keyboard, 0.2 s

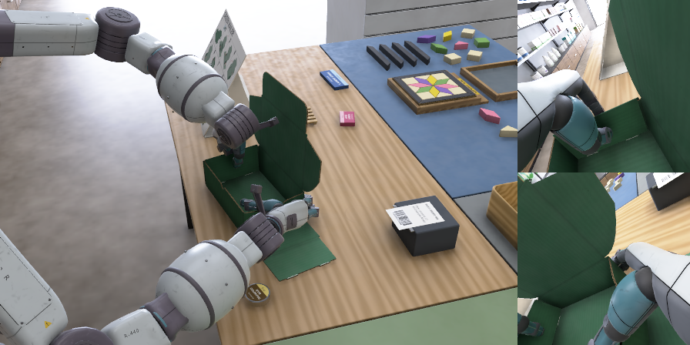R 12 890 1131, -32 37 87, 94 20 26, 119, tips 21 -24 146, 30 139 148, 6 140 148. L -101 879 1311, 6 98 19, 48 14 -86, 0, tips 23 -45 151, 25 -73 154, 9 -55 81. Base. Camera 941, -2 58 82, 100 4 0

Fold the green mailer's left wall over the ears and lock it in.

L> a1 f9 i1 j1 thumb 0 -2 -1 index 0 3 -1
